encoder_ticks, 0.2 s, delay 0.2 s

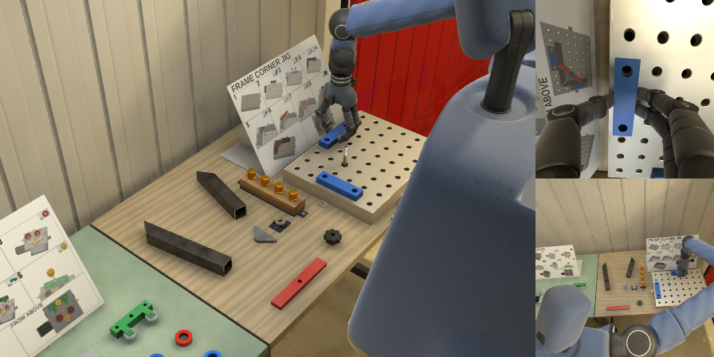R joints 96 65 -119 91 -67 2 -65, 713 -608 67, 0 0 -100, -100 -2 0, 30, tips 0 -27 175, 15 26 177, -15 26 177. Torso joints 822. Base. Camera -215 821 1238, 50 -60 -63, -76 -64 0
3143,2790,696,3087,1291,2066,1307,30,0,-27,175,15,26,177,-15,26,177,822,0,0,2048

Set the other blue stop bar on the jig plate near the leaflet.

3143,2789,697,3086,1290,2068,1306,35,0,-29,175,15,29,178,-15,29,178,822,0,0,2048
